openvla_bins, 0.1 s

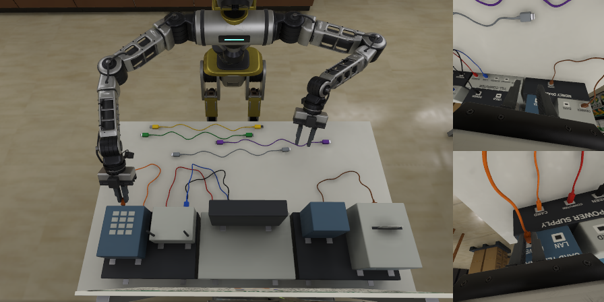R -369 169 953, 0 88 48, 100 0 -1, 12. L 286 -34 998, -12 87 47, 98 19 -11, 33. Base. Camera 1864, -1 -44 -90

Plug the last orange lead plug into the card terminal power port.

128 129 127 127 128 128 0 128 128 128 128 128 128 76 128 128 128
